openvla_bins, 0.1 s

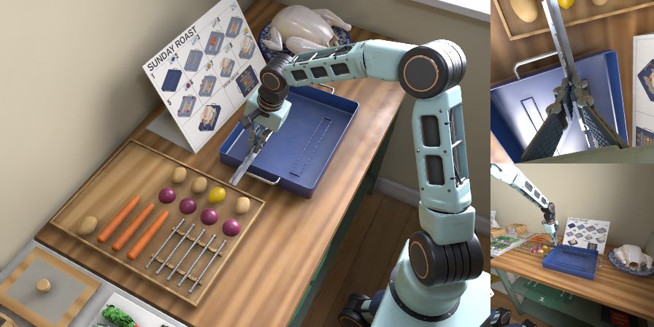R 28 -49 1366, -17 54 82, -86 -48 14, 1. Base. Camera 1148, 0 -63 -78

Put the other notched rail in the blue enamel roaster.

145 121 134 126 131 125 0 128 128 128
